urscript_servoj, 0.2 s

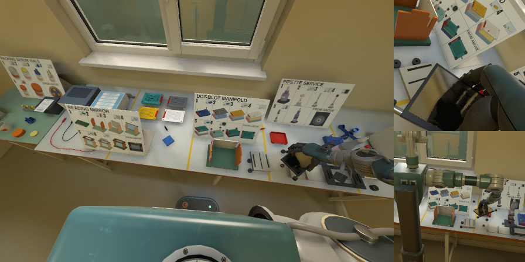R joints 41 95 -86 91 -31 30 91, 349 -477 183, -3 0 -100, 79 62 -2, 96, tips 14 -9 124, 21 103 125, 4 100 126, -12 100 121, -28 97 106. Torso joints 881. Base. Head 4 60. Camera 118 -3 805, 50 4 -87, 7 -100 0
servoj([0.7139, 1.6507, -1.5016, 1.5817, -0.5339, 0.5178, 1.5898])
rq_move(0)
set_thumb([0.014, -0.009, 0.124])
set_index([0.021, 0.103, 0.125])
set_middle([0.004, 0.100, 0.126])
set_ring([-0.012, 0.100, 0.121])
set_little([-0.028, 0.097, 0.106])
set_torso([0.881])
set_base([0.000, 0.000, 0.0000])
set_head([0.0706, 1.0463])

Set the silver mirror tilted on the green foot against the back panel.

servoj([0.7264, 1.5892, -1.4358, 1.6065, -0.7398, 0.6746, 1.5741])
rq_move(41)
set_thumb([0.012, 0.007, 0.127])
set_index([0.021, 0.098, 0.126])
set_middle([0.005, 0.093, 0.126])
set_ring([-0.013, 0.095, 0.122])
set_little([-0.028, 0.098, 0.106])
